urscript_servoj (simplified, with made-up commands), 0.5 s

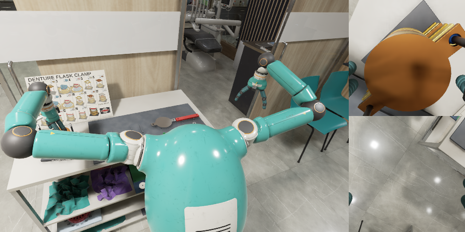R joints 131 118 -71 118 120 -114 -12, 324 -412 262, 0 0 -100, 67 74 0, 126, tips 0 -75 146, 12 74 147, -12 74 147. L joints 102 127 -79 101 -69 87 39, 348 572 141, 2 -2 -100, 76 65 0, 118, tips 0 68 146, 12 -67 147, -12 -67 147. Torso joints 387. Base. Camera -429 226 810, 76 -22 -61, -22 -97 8
right: servoj([2.2887, 2.0616, -1.2319, 2.0587, 2.0958, -1.9898, -0.2181])
right: rq_move(0)
right: set_thumb([0.000, -0.075, 0.146])
right: set_index([0.012, 0.074, 0.147])
right: set_middle([-0.012, 0.074, 0.147])
left: servoj([1.7739, 2.2194, -1.3738, 1.7585, -1.2098, 1.5259, 0.6768])
left: rq_move(17)
left: set_thumb([0.000, 0.068, 0.146])
left: set_index([0.012, -0.067, 0.147])
left: set_middle([-0.012, -0.067, 0.147])
set_torso([0.387])
set_base([0.000, 0.000, 0.0000])

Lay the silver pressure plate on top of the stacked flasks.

right: servoj([2.2909, 2.0607, -1.2291, 2.0564, 2.0969, -1.9932, -0.2174])
left: servoj([1.8530, 2.1480, -1.1170, 1.7014, -1.1908, 1.8367, 0.8195])
left: rq_move(16)
left: set_middle([-0.012, -0.068, 0.147])
set_torso([0.386])
set_base([0.000, 0.000, -0.0003])
